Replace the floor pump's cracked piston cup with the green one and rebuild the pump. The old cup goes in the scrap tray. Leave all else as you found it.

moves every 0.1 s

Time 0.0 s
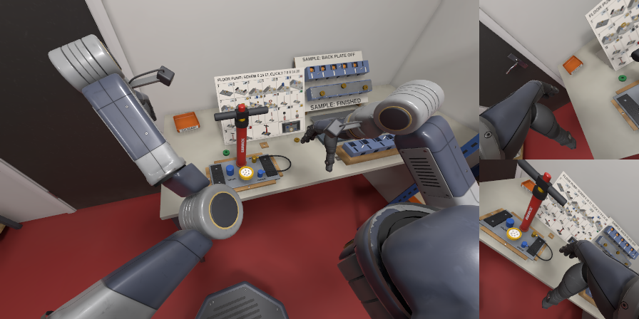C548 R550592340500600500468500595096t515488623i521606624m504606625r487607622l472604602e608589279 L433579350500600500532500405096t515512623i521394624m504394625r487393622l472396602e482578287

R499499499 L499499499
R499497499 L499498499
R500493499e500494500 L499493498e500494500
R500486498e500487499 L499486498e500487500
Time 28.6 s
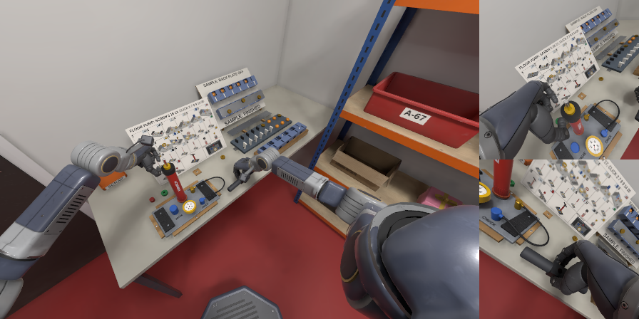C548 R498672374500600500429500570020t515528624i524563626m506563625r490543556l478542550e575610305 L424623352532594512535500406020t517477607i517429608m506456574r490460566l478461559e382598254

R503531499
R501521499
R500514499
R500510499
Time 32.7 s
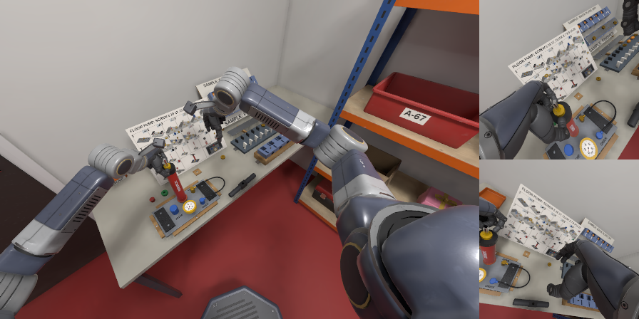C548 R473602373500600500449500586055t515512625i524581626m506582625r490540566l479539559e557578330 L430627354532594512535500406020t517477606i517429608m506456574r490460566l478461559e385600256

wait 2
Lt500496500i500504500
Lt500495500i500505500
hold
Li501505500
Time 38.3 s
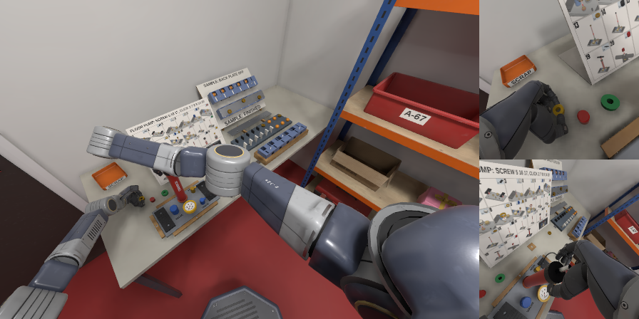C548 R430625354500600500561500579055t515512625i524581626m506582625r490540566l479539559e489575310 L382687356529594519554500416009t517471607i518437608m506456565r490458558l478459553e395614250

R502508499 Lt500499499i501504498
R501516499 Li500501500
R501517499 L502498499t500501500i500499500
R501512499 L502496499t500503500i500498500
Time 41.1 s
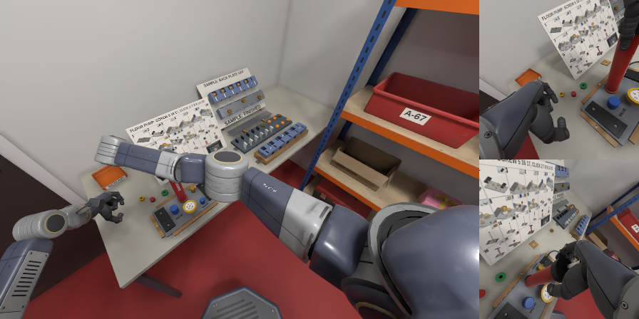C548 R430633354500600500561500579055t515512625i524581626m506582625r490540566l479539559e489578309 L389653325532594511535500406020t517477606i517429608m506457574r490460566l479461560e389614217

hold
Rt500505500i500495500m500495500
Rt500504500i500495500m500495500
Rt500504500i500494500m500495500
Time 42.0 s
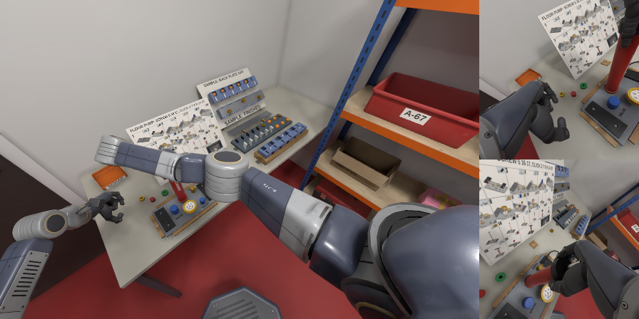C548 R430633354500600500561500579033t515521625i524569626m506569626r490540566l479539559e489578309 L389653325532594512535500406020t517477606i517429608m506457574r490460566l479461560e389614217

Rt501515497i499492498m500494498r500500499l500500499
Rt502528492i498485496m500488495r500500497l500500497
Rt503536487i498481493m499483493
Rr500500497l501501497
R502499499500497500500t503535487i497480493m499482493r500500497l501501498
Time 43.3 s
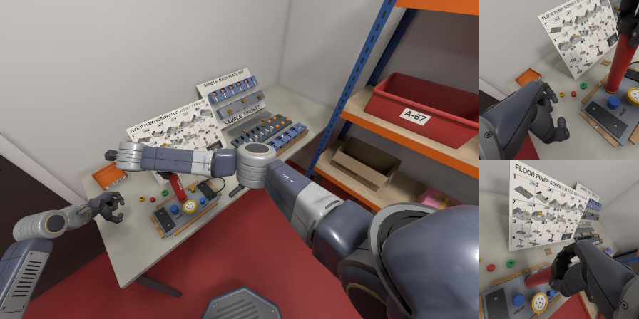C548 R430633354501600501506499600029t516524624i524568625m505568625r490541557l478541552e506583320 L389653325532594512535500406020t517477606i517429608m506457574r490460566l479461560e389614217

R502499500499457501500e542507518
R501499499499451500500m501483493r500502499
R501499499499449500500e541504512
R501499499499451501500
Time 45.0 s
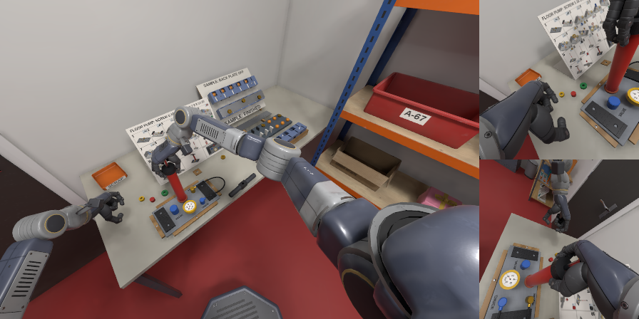C548 R430633354500600500406500467030t516523624i524568625m506568625r490543556l478542551e520585326 L389653325532594512535500406020t517477606i517429608m506457574r490460566l479461560e389614217

R501499499500501499500t500499500i500501500m500501500e499496500
R501499499500504500500t500498500i500502500m500502500e502497502
R502499499500507500500t500498500i500503500m500503500
R502498499500520500500t500497500i500504500m500504500
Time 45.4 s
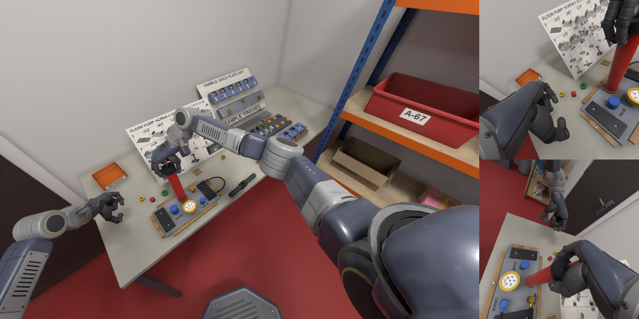C548 R430633354500600500403500476036t516520625i525570626m506571626r490543556l478542551e522584327 L389653325532594512535500406020t517477606i517429608m506457574r490460566l479461560e389614217

R502497500500533500500t500492500i499509500m500509500r500499502l500499501
R502496499500539500500t500494500m500507500r500498506l501498505
R501495498500540500500t500497500r500498504l500499504e510511498
R500496498500540500500r500498507l500499503e498522491
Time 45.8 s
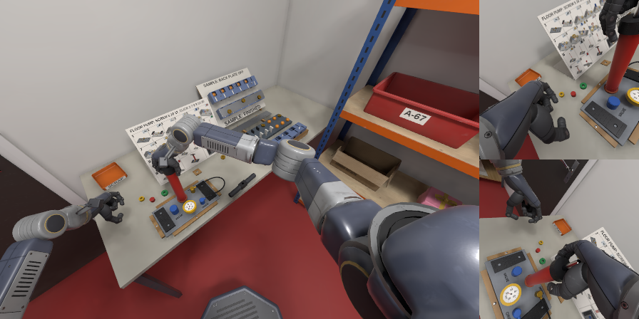C548 R430631354500600500406500534050t516514625i524579626m506579626r490541560l478540555e530587328 L389653325532594512535500406020t517477606i517429608m506457574r490460566l479461560e389614217

R500496500500542500500l500500502e490518491
R500496500500545500500t499500500r500499505
R501496499500546500500
R501496499500547500500l500500502
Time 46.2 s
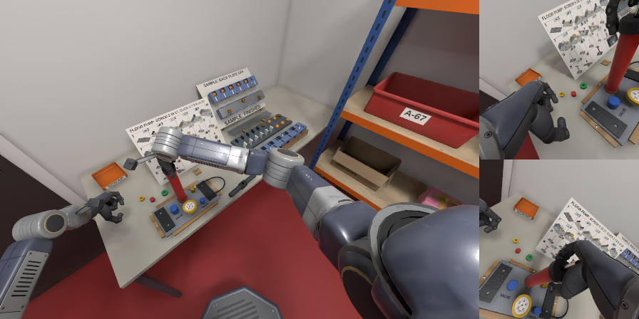C548 R430629354499600499447500585050t515514625i524579626m506579626r490540566l478540556e524592325 L389653325532594511535500406020t517477606i517429608m506457574r490460566l479461560e389614217

R502495500500548499500e461489491
R502496500500548499500e456485488
R502496499500548499500l501499502e453484483
R502496498500546499500
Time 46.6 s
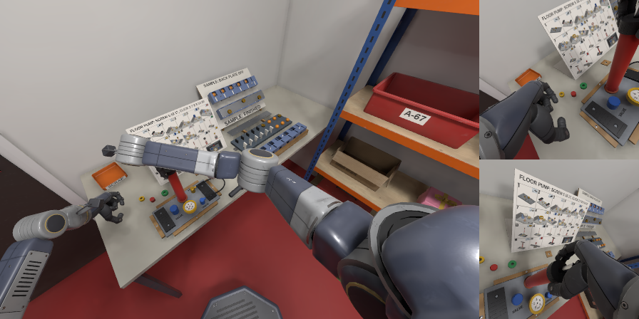C548 R430628355499600500516500599050t515514625i524579626m506579626r490540566l479539559e507587320 L389653325532594511535500406020t517477606i517429608m506457574r490460566l479461560e389614217

R502496498500541499500
R502497498500537499500
R502497498500529499500
R502498498500515500500
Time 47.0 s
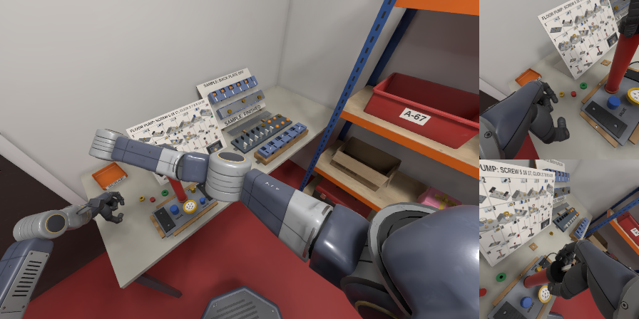C548 R430627354500600500561500580050t515514625i524579626m506579626r490540566l479539560e490579309 L389653325532594512535500406020t517477606i517429608m506457574r490460566l479461560e389614217

R503499499500504500500
R503500499
hold
hold
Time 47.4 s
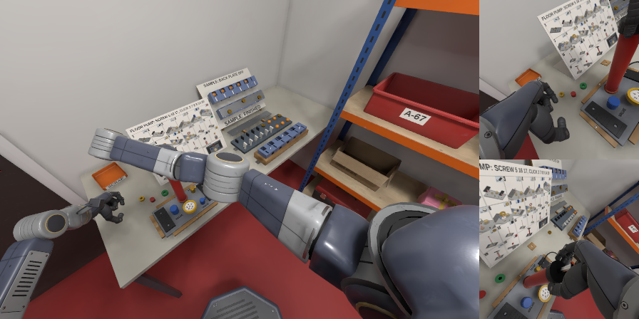C548 R430627354500600500562500579050t515514625i524579626m506579626r490540566l479539560e488579308 L389653325532594511535500406020t517477606i517429608m506457574r490460566l479461560e389614217

hold
R501499498
hold
hold
Rt500503500i500497500m500497500
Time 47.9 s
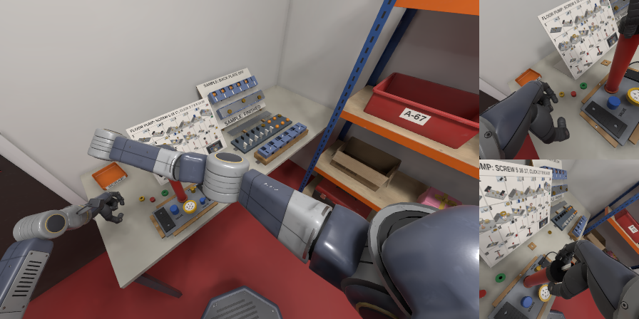C548 R430627354500600500561500579050t515514625i524579626m506579626r490540566l479539560e488579308 L389653325532594512535500406020t517477606i517429608m506457574r490460566l479461560e389614217

R502499500t500505500i500495500m500495500
R502499500500499500500t500505500i500494500m500495500
R502499499500498500500t500501500i500494500m500495500
R502500499500495500500t500501500i500498500m500499500
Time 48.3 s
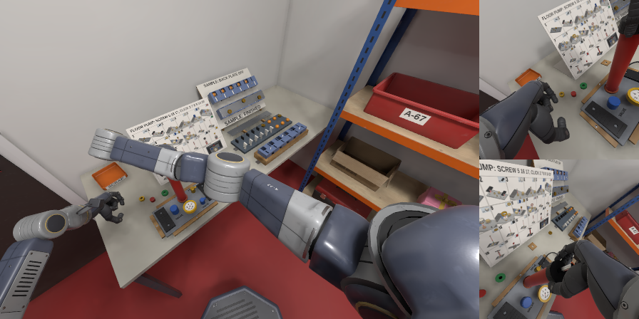C548 R430627354500600500560500580043t515516625i524574626m506574626r490540566l479539560e489579309 L389653325532594512535500406020t517477606i517429608m506457574r490460566l479461560e389614217

R502500499500490501500t501515497i499493498m500493497r500501499l500501499
R501499499500477501500t502529493i499487497m500488496r500500497l500500497
R501499499500465500500t503537488i498482495m499483494l501500497e536515524
R501499500500458500500r500500497l501500497
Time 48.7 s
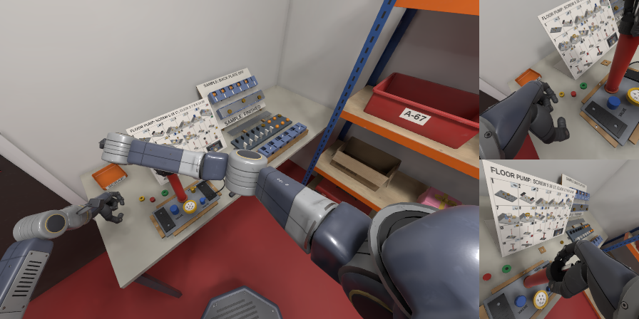C548 R430627354500600500523500597039t515519624i524573625m506574625r491540563l479539557e499585316 L389653325532594512535500406020t517477606i517429608m506457574r490460566l479461560e389614217

R502499500500455500500t503536488i498481495m499482494r500500497l501501497
R502499500500453500500e543511518
R502499500499453500500t502535488r500500497l500500498
R502499500500463501500r499500497l500500498
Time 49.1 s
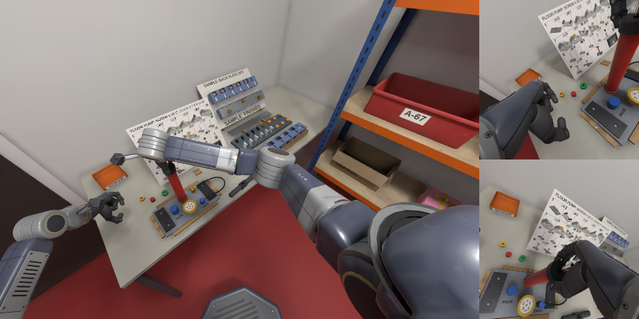C548 R430627354501600500456500590039t516520624i524573625m505573625r491540560l479540554e518590324 L389653325532594512535500406020t517477606i517429608m506457574r490460566l479461560e389614217

R502499500500475501500
R501499500500482500500r500501498l500501498
R501499500500485500500
R501499500500485501500t501534489r500501498e509499503
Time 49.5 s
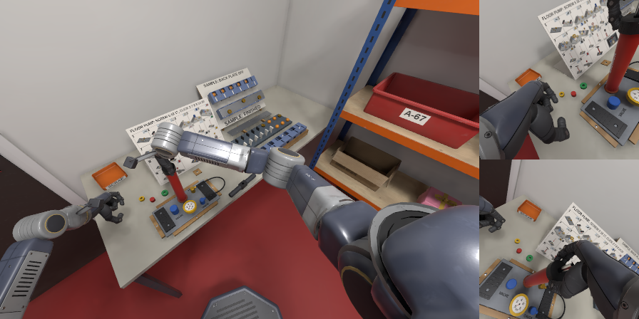C548 R430627354500600500433500574039t516519624i524573625m505573625r491541558l479541552e524591325 L389653325532594512535500406020t517477606i517429608m506457574r490460566l479461560e389614217

R502499500499484501500t500526493i498486497m501487496r499501498l500501499
R502499500499476500500
R501499500500464500500t500526493r500501499
R502499499500457501500t501531491i498484496m500485495r500502499e504494504
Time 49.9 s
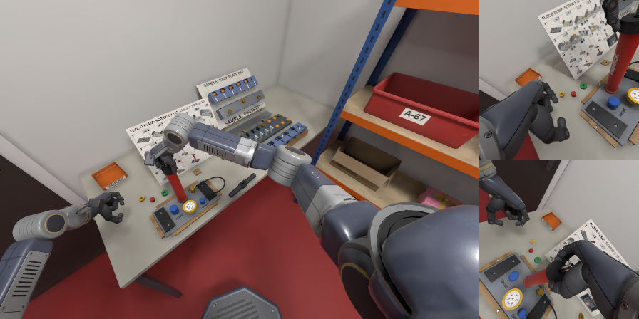C548 R430627354501600500408501538039t515519624i524573625m507574625r490542556l478541551e528591326 L389653325532594512535500406020t517477606i517429608m506457574r490460566l479461560e389614217

R502499500500456501500t502534489i498482496m499483495
R501499500500462501500t502536488i498481495m499482494
R501498500500474501500
R501498500500482500500
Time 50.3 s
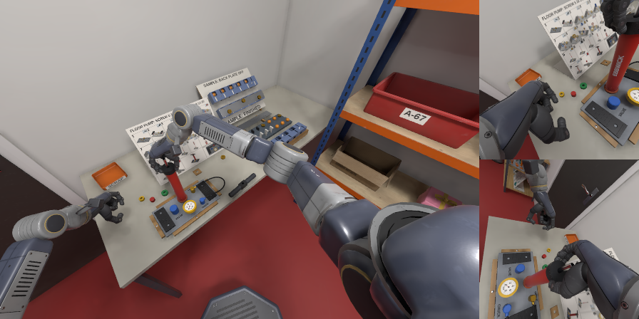C548 R430627354500600500400500490039t515519624i524573625m506573625r490543556l478541551e525588327 L389653325532594512535500406020t517477606i517429608m506457574r490460566l479461560e389614217

R501499500500484500500
R501499499500485500500
R501498499500486500500
R501498499500487500500
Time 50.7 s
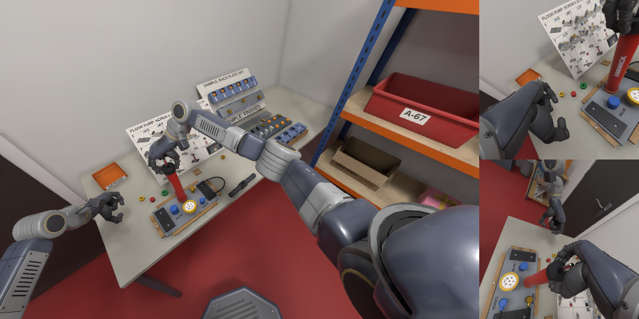C548 R430627354500600500405500468039t515519624i524573625m506573625r490543556l478541551e520586326 L389653325532594512535500406020t517477606i517429608m506457574r490460566l479461560e389614217

R501498499500492500500
R501498499500497500500
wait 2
Rt501526493i499487497m500488496
R501499500500501500500t500508499i500496499m500496499
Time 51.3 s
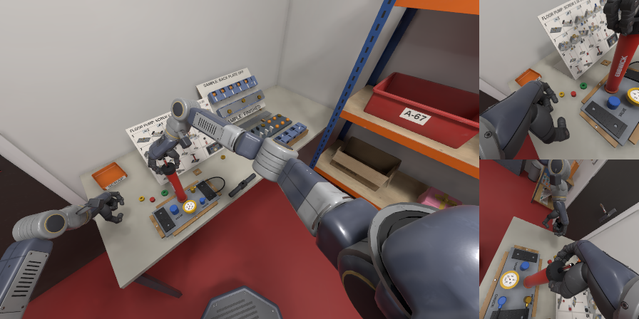C548 R430627354500600500407500464039t515519624i524573625m506573625r490543556l478541551e518585326 L389653325532594512535500406020t517477606i517429608m506457574r490460566l479461560e389614217

R501499499500504500500t500499500i500501500m500501500e503498502
R501499499500509500500t500498500i499502500m500502500
R502499500500523500500t500498500i499504500m500504500
R502500499500538500500t500496500i500505500m500504500
